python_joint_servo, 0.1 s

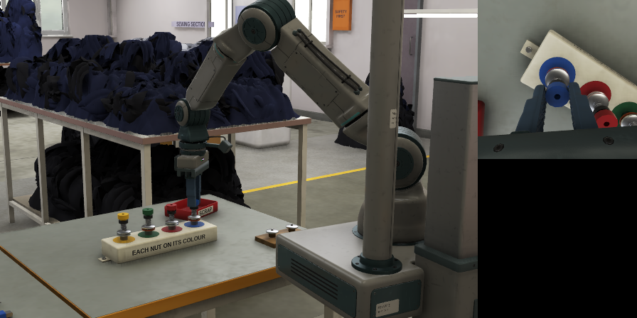R joints -50 41 -30 100 27 47 140, 521 249 923, 0 0 -100, -74 67 0, 24. Torso joints 545. Base. Camera -987 896 1373, 87 -45 -21, -46 -89 0
arm.servo_j([-0.878, 0.709, -0.527, 1.747, 0.466, 0.816, 2.438])
arm.gripper.move(0.024)
torso.move(0.545)
base.move(0.000, 0.000, 0.000)

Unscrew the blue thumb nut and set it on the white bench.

arm.servo_j([-0.790, 0.681, -0.402, 1.748, 0.351, 0.788, 2.013])
arm.gripper.move(0.000)
